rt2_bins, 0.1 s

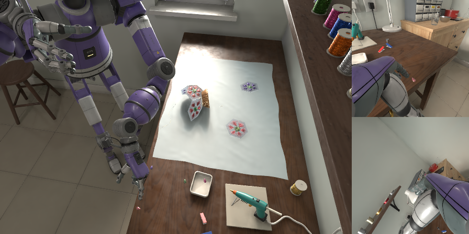R 474 -100 1309, 62 77 -10, 78 -63 2, 96, tips 15 -12 123, 21 106 124, 4 106 125, -13 107 122. L 596 -133 792, 17 -54 -82, -94 -34 4, 61, tips 15 5 124, 15 -98 125, 6 -44 75, -10 -40 66. Camera 956 -173 1590, -52 36 -78, 57 82 -1

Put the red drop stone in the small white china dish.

0 128 128 128 128 128 128 0 128 128 128 128 128 128 128 128 128 128 128 128 131 125 127 128 128 128 93 128 128 128 128 128 128 128 128 128 128 128 128
